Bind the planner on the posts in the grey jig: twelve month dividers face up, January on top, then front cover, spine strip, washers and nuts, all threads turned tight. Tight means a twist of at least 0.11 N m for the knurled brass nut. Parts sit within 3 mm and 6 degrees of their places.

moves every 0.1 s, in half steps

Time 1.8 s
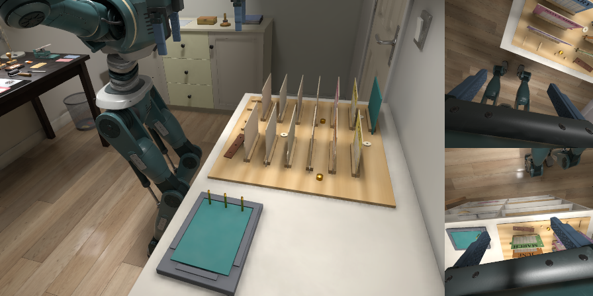C534 R465553447499600500517500599110e406515405 L515559518500600501484501401110e505511592

hold
B500499499
B501497497
B503493495
B505489492
B506485489
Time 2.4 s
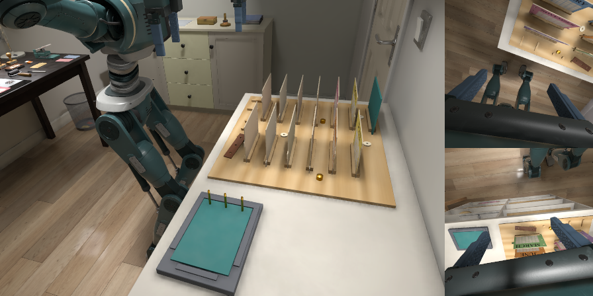C534 R465553444499600500518500598110e404515402 L515559515500600501483501401110e506511588

B507482486
B508479483
B509476481
B510473479
B511470477
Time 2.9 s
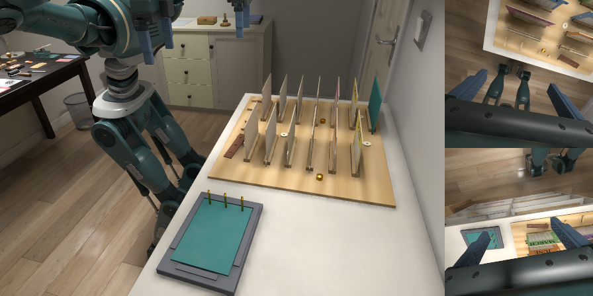C534 R461553428499600500524500597110e398515391 L516559496500600501476501403110e512511570

B512467474
B512466473
B513464472
B513462471
B514461470
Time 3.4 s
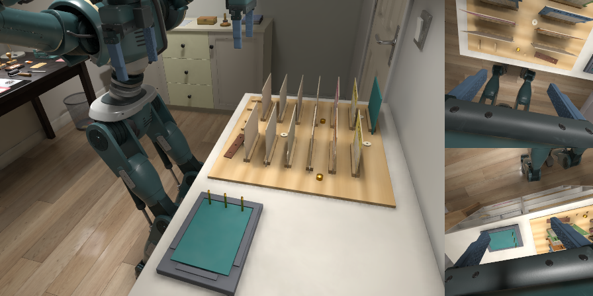C534 R453553405499600500534500594110e387515374 L514559466500600501467501406110e518511540

B514460469
B515460468
B515459468
B515459468
B515459468
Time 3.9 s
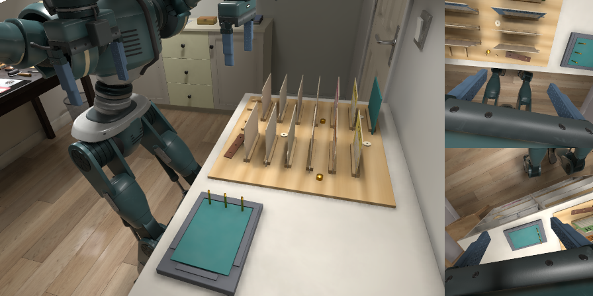C534 R441553378499600501544500590110e372515355 L509559432500600501456501410110e521511506

B514460469
B514461470
B513463471
B513465472
B512467474
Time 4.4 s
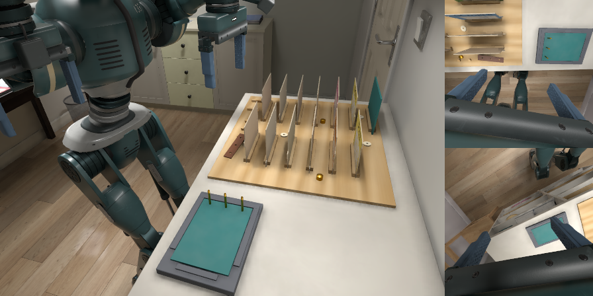C534 R427553355499600501554500584110e356515340 L500559401500600501446501416110e520511473

B512469476
B511472478
B509475480
B508477482
B507480484
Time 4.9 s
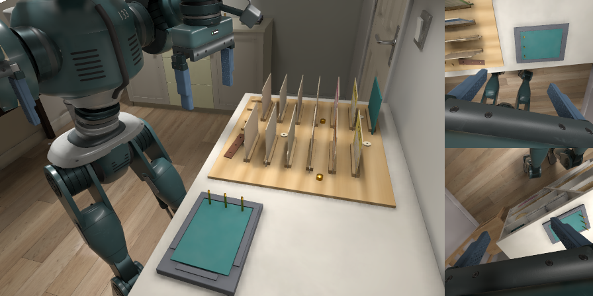C534 R416553340499600501560500580110e343515330 L493559381500600501440501420110e517511449

B507483487
B505487490
B504491493
B502495496
hold
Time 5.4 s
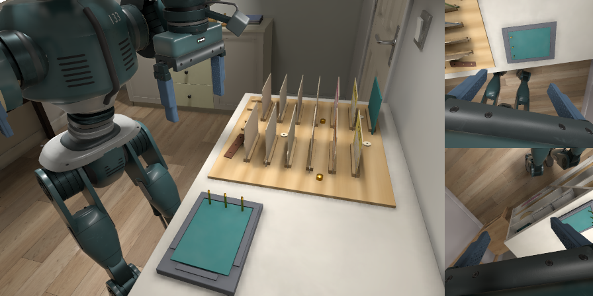C534 R410553332499600501563500578110e337515325 L488559370501600501437501422110e516511439

hold
R500500500500500500460 L501500502500498500460
R500500500500500500460 L505502504500488500460
R500500500500500500460 L512506510500472500460
R500500500500500500460 L521510518500450500460
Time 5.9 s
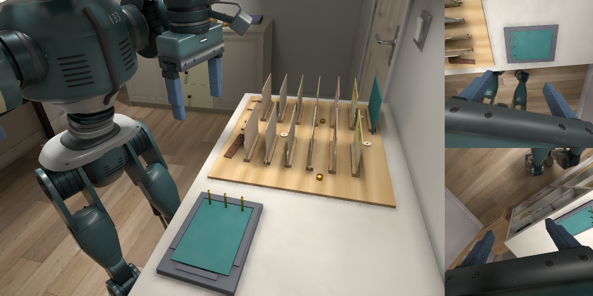C534 R410553332499600501563500578088e337515325 L489559371500600501445501416087e516510441

R500500500500500500460 L529514525500430500460
R500500500500500500461 L537514530500416500460
L538516532500412500462e514492543
L538516532501410502500e512490544
L538516532501410502500e511492542
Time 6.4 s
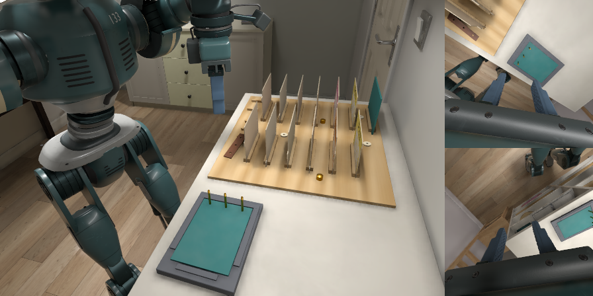C534 R410553332499600501563500578043e337515325 L498563379500600501515501401042e520509450

L538516532500410500500e508494541
L538518532500410500500e508494541
L539518531500410500500
L539516531500408500500
L538518532500410500500
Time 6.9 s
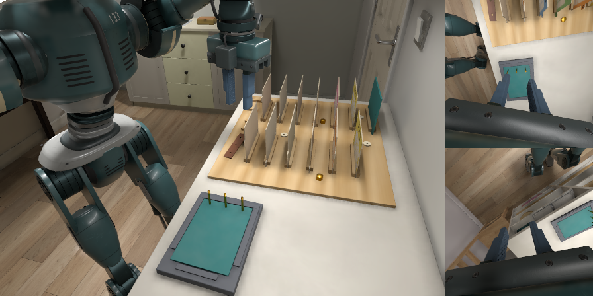C534 R410553332499600501563500578040e337515325 L508568387500600500582501443031e522508461

L538516532500410500500
L539516531500410500500e501494536
L539516531500410500500e498492535
L538516532500410500500e498494535
L538516532500408500500e499498532
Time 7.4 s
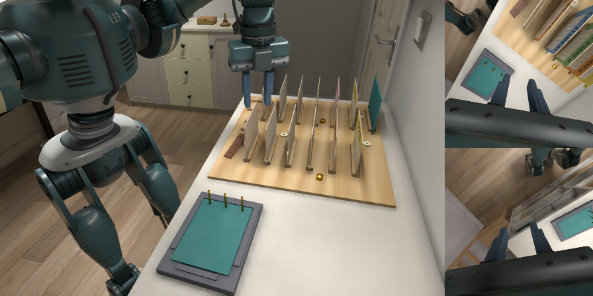C534 R410553332499600501563500578040e337515325 L518572396500600500598500522031e522507471

L538516532501410502500e500498530
L538518532501412502500
L539518531500410500500
L539516531500410500500
L539516534500410500500
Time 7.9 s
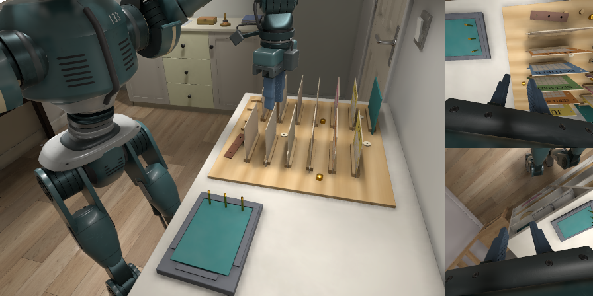C534 R410553332499600501563500578040e337515325 L528577405500600499550501586031e523508479

L539518534502410499500e505518531
L542520536502410499500e509528529
L544524535501410502500e508530532
L548528538500408500500e505526531
L549530540500410500500e506534533
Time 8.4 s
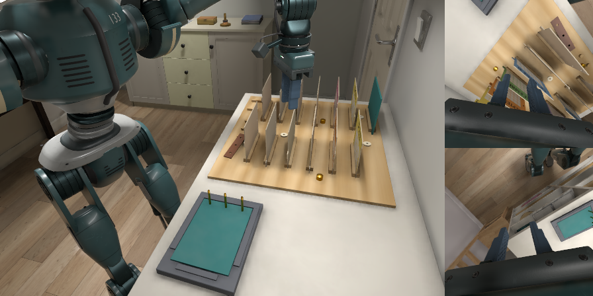C534 R410553332499600501563500578040e337515325 L537582413500600500479500598031e524514487

L549530542500410500500e505534531
L550530543501410502500e503528530
L547528541500414500500e503530526
L542528536500422500500
L533522528500440500500
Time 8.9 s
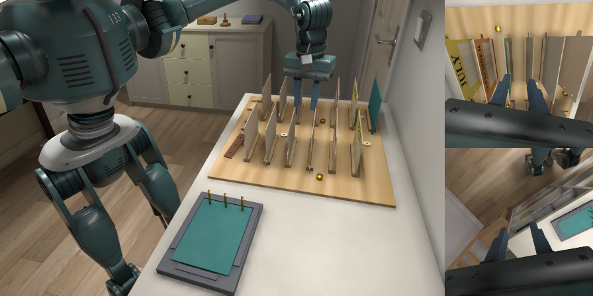C534 R410553332499600501563500578040e337515325 L551590425500600500412500548031e525522494

L521512518500458500500
L509506509500480500500
L504502503500494500500
hold
hold
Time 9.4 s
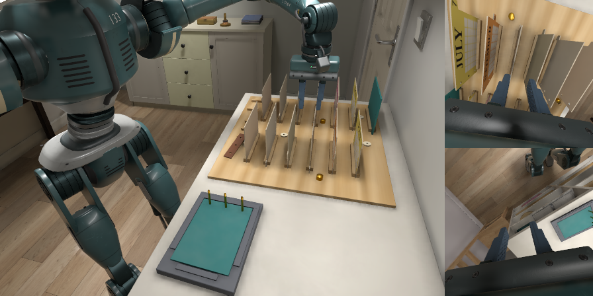C534 R410553332499600501563500578040e337515325 L554592427500600500405500530031e525523495

hold
hold
L499500498
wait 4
R501502502504502498500
R503504505507504496500
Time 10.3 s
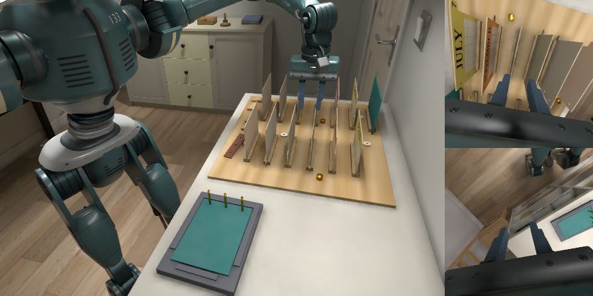C534 R410553332500600502563499577040e337515325 L554592427500600500405500530031e525523495

R506508511512506493500e496510500
R509510513519508492500e491512500
R512512518522510490500e490520498
R517512523527512488500e491528496
R521510527533514485500e489534497
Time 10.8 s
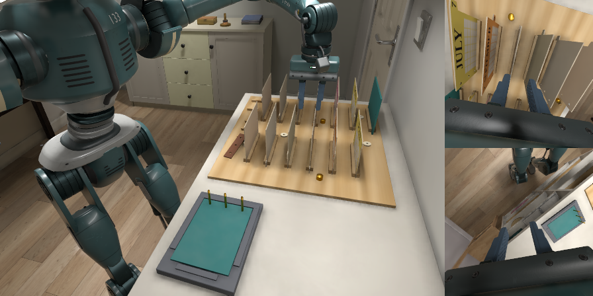C534 R413556337508598519569481570040e335520325 L554592427500600500405500530031e525523495

R527508529539516484500e493536495
R530506531543518484500e492544493
R537502535548520483500e495548491
R542496536552520483500e499554489
R548488538557520483500e507554487
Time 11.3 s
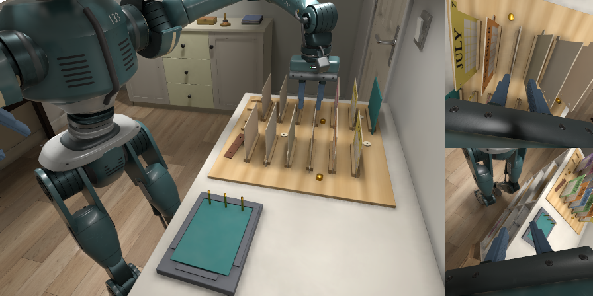C534 R420557344525584549573451547040e334531323 L554592427500600500405500530031e525523495

R552482538560520486500e512554484
R555476534561518488500e517556484
R558470532563518491500e524558481
R561468529564516497500e530552479
R564466527566514501500e539546479
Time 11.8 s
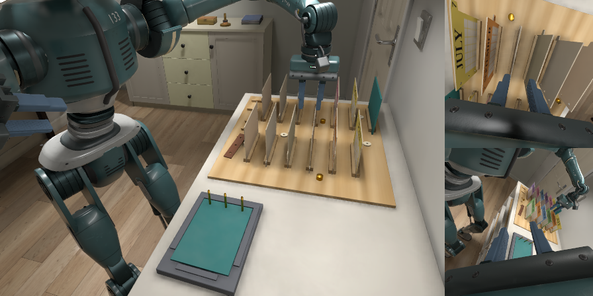C534 R436550355544539581572431494040e339546318 L554592427500600500405500530031e525523495

R567466523566512505500e543540479
R566470521565508511500e549534478
R568474520561506517500e554530478
R569482520557504522500e557524479 L500500500
R572488520554504525500e558520481
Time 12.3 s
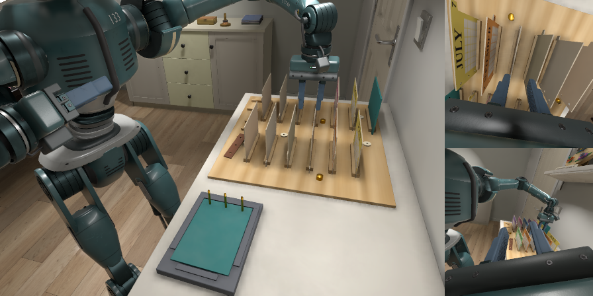C534 R452543360548499588577452457040e353555313 L554592427500600500405500530031e525523495

R570496521547502529500e559514482
R568504525543500534500e561504483
R567512528538500537500e558500485
R565522529533500537500e559494487
R560528527526500536500e553494490
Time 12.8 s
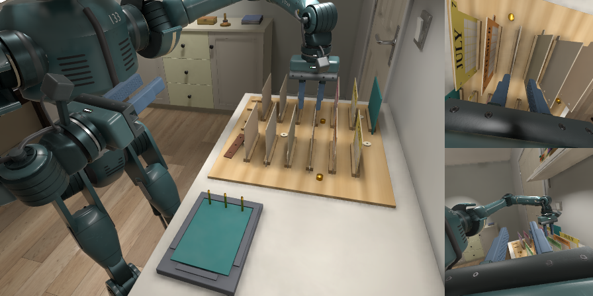C534 R470544367553480583584497446040e368557309 L554592427500600500405500530031e525523495

R555532527522502536500e547486491
R548534526519502535500e544484493
R542536523515502533500e540484494
R535536520509502529500e535488497
R527534517506502524500e529488498
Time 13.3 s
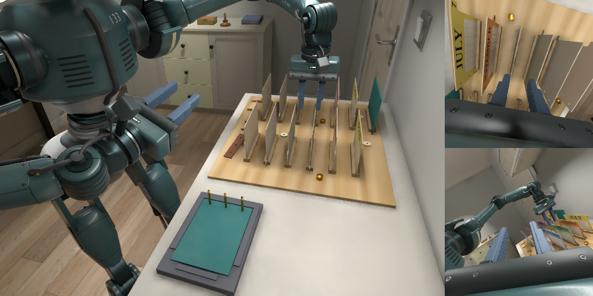C534 R483553374559484579579532447040e380553307 L554592427500600500405500530031e525523495

R521530514504502520500e524486498
R517524511504502516500e520488499
R513516507502500512500
R506510503
R503504501499500503500
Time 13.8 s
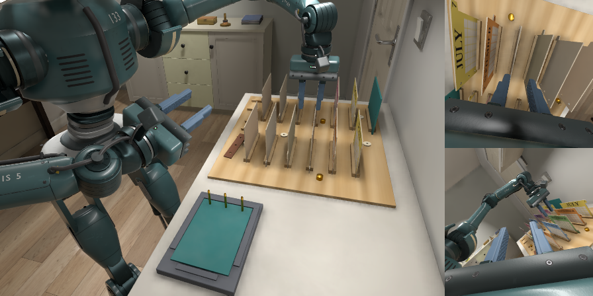C534 R488560377562491578572546448040e385551307 L554592427500600500405500530031e525523495

hold
hold
R498500501
hold
L504504498
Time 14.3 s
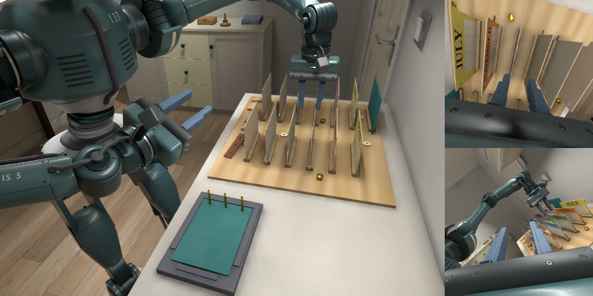C534 R488560377562491578572546448040e385551307 L554592427500600500405500530031e525523495

L508512498
L514524497
L516536496
L515540494
L512540496
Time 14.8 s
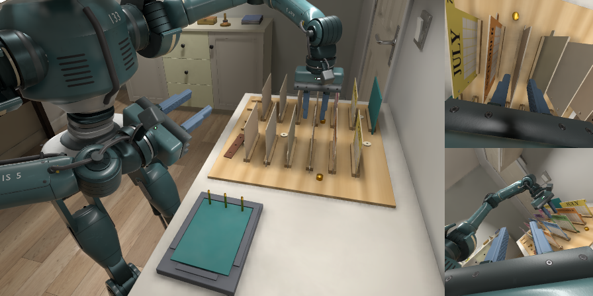C534 R488560377562491578572546448040e385551307 L557600426500600500405500530031e526525492

L506532499
L500522500500500500468
L500510500
hold
hold
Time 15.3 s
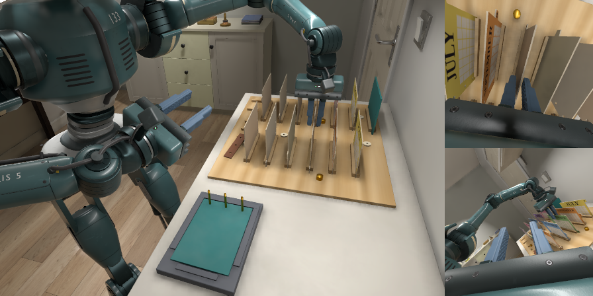C534 R488560377562491578572546448040e385551307 L557604426500600500405500530007e527527491

hold
hold
L500498500
R500502500 L500490500
R500506500 L499480498
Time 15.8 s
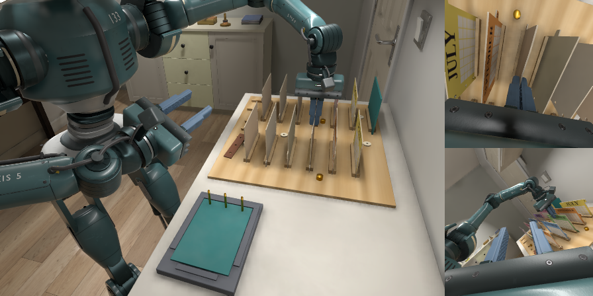C534 R488560377562491578572546448040e385551307 L557603426500600500405500530001e527527491

R500512500 L496456493
R500518500 L495430487499502503500
R499520498 L494406476498502505500
R499522498 L489392467498502508500
R500522500 L476392463497504511500
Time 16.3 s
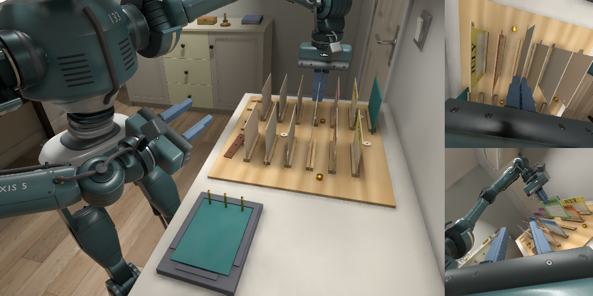C534 R488565377562491578572546448040e385553307 L556581420496600498405496531001e526521489

R500524500 L459408465495508516500e492464477
R500522500 L430436467493512529500
R500522500501502502500 L400460470491514539500
R501520502 L380482471489516547500
R505520504500500500500 L369490472489518551500
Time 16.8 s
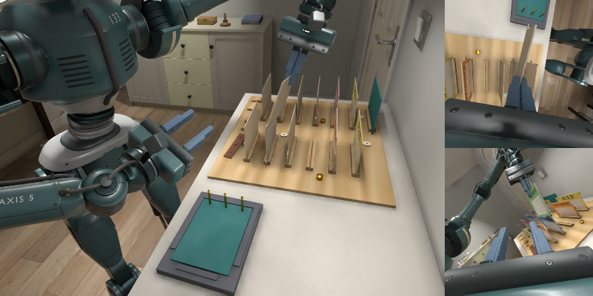C534 R488570377563491577571547447040e385557308 L532568412465593493415471543001e525517486

R509514509 L377496469489516547500
R512508514 L388498465491512539500
R515502519 L411500457494508526500
R519500522e524502503 L434504454497504515500
R516498517e519498501 L456506460
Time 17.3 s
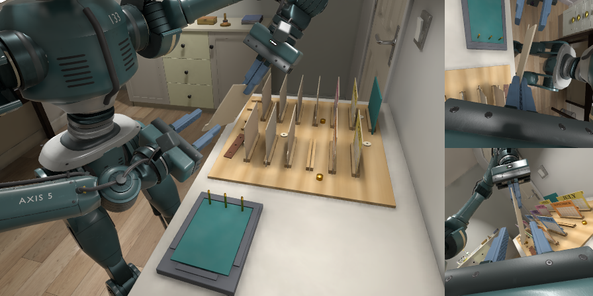C534 R491572381562491578572546448040e390559309 L509567401442581492428454552001e527520481

R511498512 L473504471
L487502484
hold
L500500500
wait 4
L503500501
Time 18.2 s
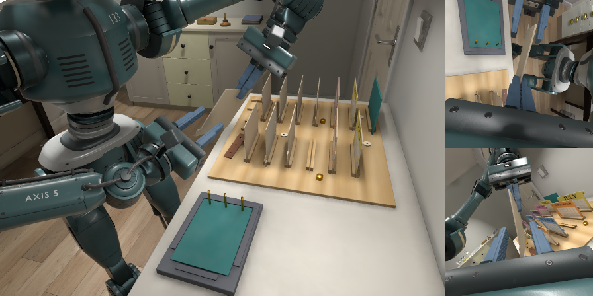C534 R492572382562491578572546448040e391559309 L506568398442581491428454552001e527520477

hold
hold
hold
R500500500500500500460
hold
hold
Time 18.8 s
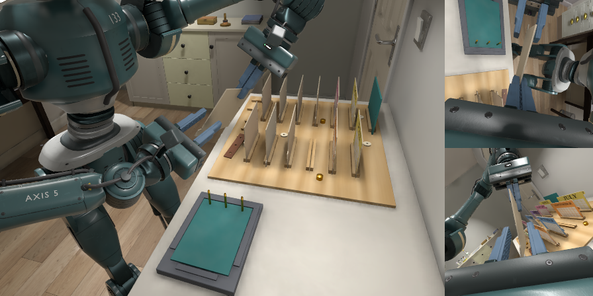C534 R492572382562491578572546448025e391559309 L506568398442581491428454552001e527520477

hold
hold
hold
hold
hold
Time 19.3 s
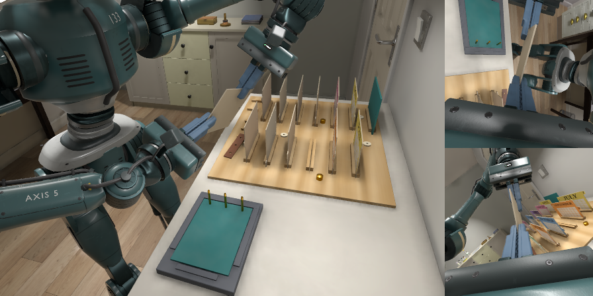C534 R492572383562491578572546448002e391559309 L506568398442581491428454552001e527520477

L500500500500500500531
hold
hold
hold
hold
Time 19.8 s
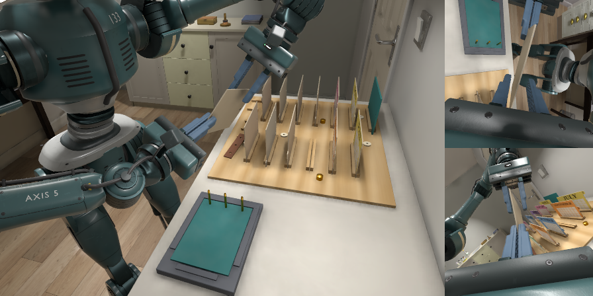C534 R492572382563491578572546448002e391559309 L506568398442581491428454552029e527520477

hold
R498502501 L500498500
R496506500 L503496501
R492514493502502504500 L507490501
R486522482506502508500 L511486499499502498500
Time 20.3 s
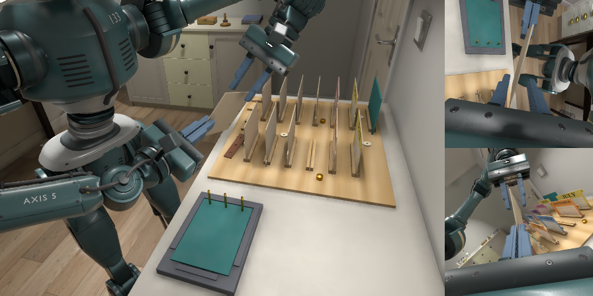C534 R491574382563492577570548447002e390560309 L508566398442581491428454552032e527520478

R482534462515504519500 L505488493499504494500
R479544432529506537500 L496496480500508487500
R478554403539510552500 L485506467500510479500
R477558385545512562500e460466492 L476516456500512475500e490472451
R478558387545512562500e469466494 L470524453499514473500
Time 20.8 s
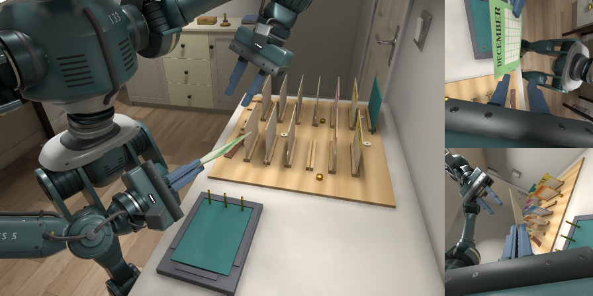C534 R485586360572498570538585464002e380557308 L505567391455589496426466558032e526516470

R481560397542512557500e482474496 L469530451498516471500
R485560413537510548500e496484497 L467542447499516469500
R488560431529508537500 L466560441499516464500
R491556450520506528500 L464578437498518462500
R493546465513504520500 L463588436498520462500
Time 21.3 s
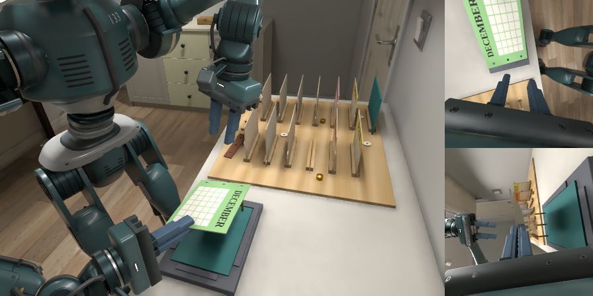C534 R482602340576507564502599487002e379554307 L496583376484599500430488570032e521511450

R495530478509502513500 L467584443498518467500
R499518489506502508500 L476562459498512476500
R501508497 L487536475499506485500
L494516489
hold
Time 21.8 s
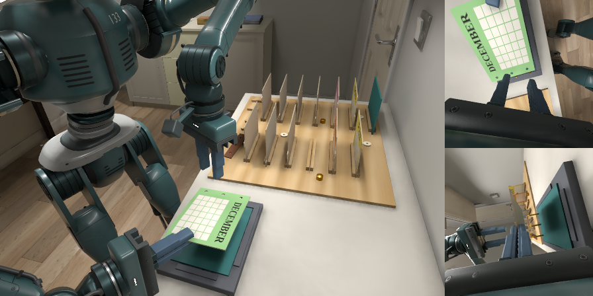C534 R482605338576508564497600491002e380555307 L491594368500600500435500576032e514513434

R500498500
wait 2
R501504506
R501508515
R502514521501500502500
R502516521
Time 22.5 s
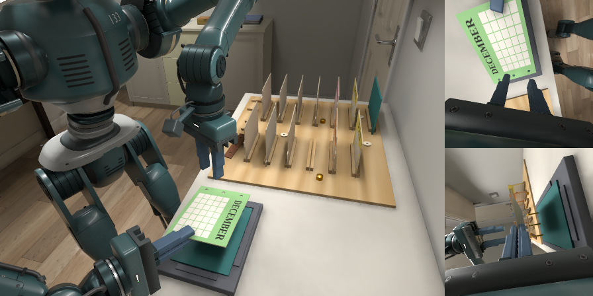C534 R482606341576508564497600491002e380556307 L491594368500600500435500576032e514513435

R502518517501498502500
R503516510
R503512505
R502508504
R501506502
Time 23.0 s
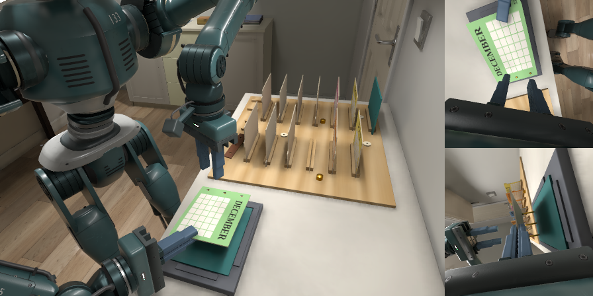C534 R482610344576509565496600491002e382558308 L491594368500600500435500576032e514513435

R500504500
R500504500
R500504500498500501500
R500504500496500502500
R500502500495500503500
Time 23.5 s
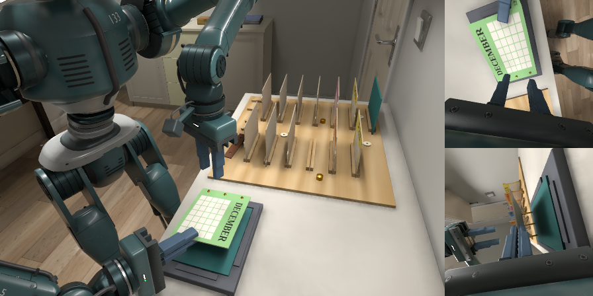C534 R482611344576510565496599490002e382558308 L491594368500600500435500576032e514513435

hold
hold
hold
R500502500496500500500 L508500516500498500500
R501504502494500501500 L518498538500496500500
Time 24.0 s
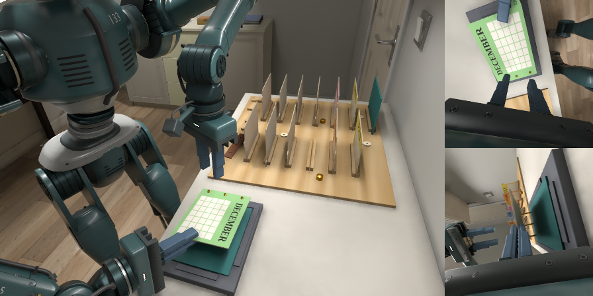C534 R482611344576512564495599487002e382558308 L492594369500600500434500576032e515512436

R502504504490502503500 L532496569499492498500
R503506505487502505540 L544496595499488498500
R500506504485500506540 L550494610500484500500
R500506504488500504540 L553494617501482502500
R502502504495500503540 L555494620500482500500e519492628
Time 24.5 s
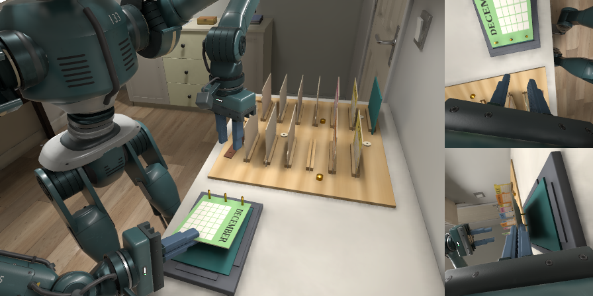C534 R483613345575521562491597477002e382555307 L503593393500600499426500567032e522509460

R501500502498500501540 L553494621502484499500e509498631
R500500500498500501540 L553494621502484499500
R500502500500500500540 L553496619503484501500e500548643
R500500500500500500540e506494499 L555496620503484501500e493578649
R500500500500500500534 L557496624502482499500e477594648
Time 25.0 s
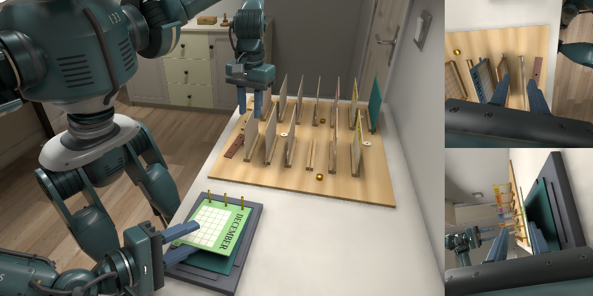C534 R483613345575522562491597476040e382554307 L516591424499600499417500556032e522518497

L557494624502482499500
L556494622502484499500
L556496622502484499500
L554500623502484499500
L554502623503486501500
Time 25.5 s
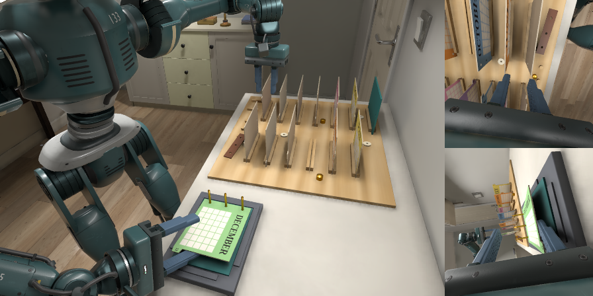C534 R483613345575523562491597476065e382554307 L530590456500600499410501543032e507540528

L554504623503486501500
R498500496 L556506622503486501500
R495500491 L553506621502486499500
R489500479 L545506601502490499500
R480500467 L534504577504492498500
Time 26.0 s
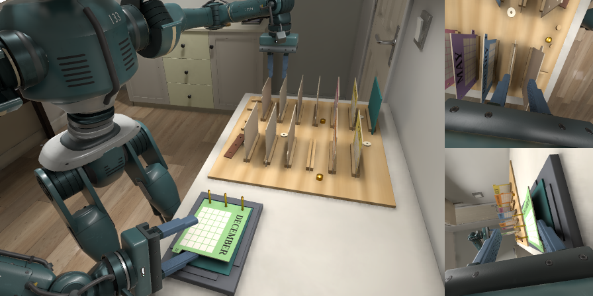C534 R482613343575522562491597476065e382554307 L542592486500600498405500532032e491553539

R475496457 L523502547
R473490453500500500475 L511498521503498501500
R474476455
R477468460 L501500502
R482470471
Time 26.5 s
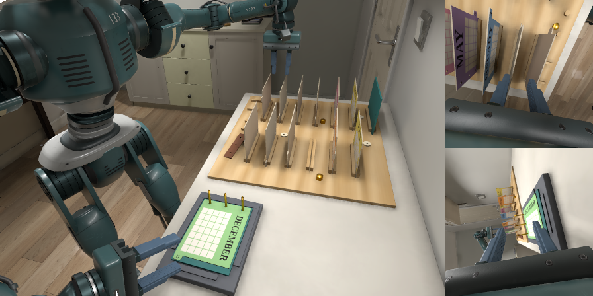C534 R475609332575522562491597476045e375550307 L545592492499600500405499530032e490553540

R490478481
R495486491
hold
hold
hold
L504506498
